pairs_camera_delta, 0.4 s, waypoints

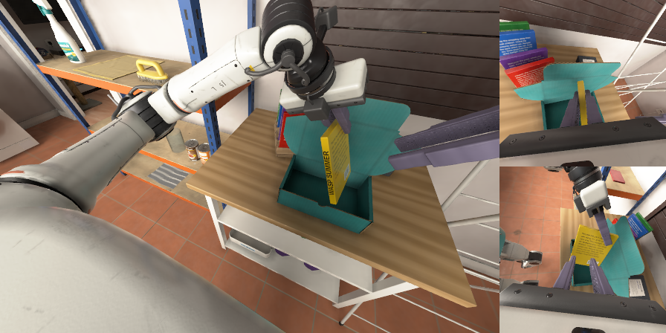R 246 -23 270, -43 21 88, 60 -66 45, 35. L 210 -90 390, 64 26 72, 73 8 -68, 14. Base. Camera 450, 0 -70 -72

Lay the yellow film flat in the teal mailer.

R: position x=+37 y=+0 z=+6 rotation rx=-0.9 ry=+2.5 rz=-2.5 | L: position x=+38 y=+17 z=+11 rotation rx=-2.3 ry=-1.6 rz=-12.8 grip=-4 | base forward=+0 left=+0 turn_left=+0.0
